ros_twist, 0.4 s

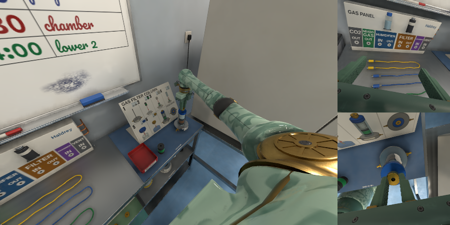R 547 -495 197, 0 0 -100, 16 -99 0, 22. L 360 409 211, 94 -12 -31, -12 -99 0, 110. Base. Head -37 40. Camera 117 -51 658, 61 -46 -64, -60 -80 0

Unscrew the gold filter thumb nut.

right_twist: {linear: {x: -0.002, y: -0.001, z: -0.009}, angular: {x: 0.01, y: 0.02, z: -0.50}}
right_gripper: {position: 0.036}
left_twist: {linear: {x: 0.000, y: 0.000, z: 0.000}, angular: {x: 0.00, y: 0.00, z: 0.00}}
left_gripper: {position: 0.110}
cmd_vel: {linear: {x: 0.000, y: 0.000}, angular: {z: 0.000}}
head: {pan: 0.00, tilt: 0.00}
